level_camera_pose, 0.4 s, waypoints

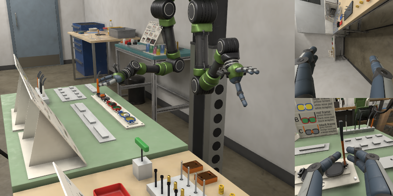R -279 470 1798, -92 27 -30, -31 -1 95, 13, tips 0 -15 145, 12 14 147, -12 15 147. L 390 342 1212, 23 31 -92, -7 95 30, 126, tips 0 75 145, 12 -74 147, -12 -74 147. Base. Camera 1429, -1 30 95, 100 2 0
R430618699408527470469499595013t500500500i500500500m500500500 L598586553523531408493595530126t500500500i500500500m500500500 B500500500

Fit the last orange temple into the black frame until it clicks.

R429617709408527471470499595012m500499500 L598586553522531408492595530126
